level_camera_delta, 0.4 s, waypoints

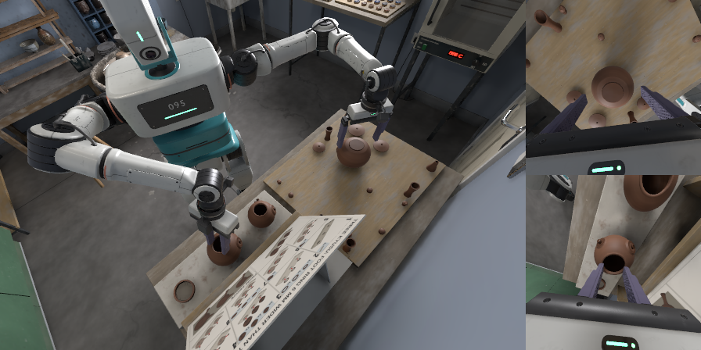R -195 695 207, -13 96 -23, 85 -1 -52, 45. L 292 695 580, 0 100 0, -98 0 -19, 128. Base. Camera 836, -7 84 54, 100 9 0

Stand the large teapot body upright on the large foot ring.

R499523500500500500500 L500500500 B500500500
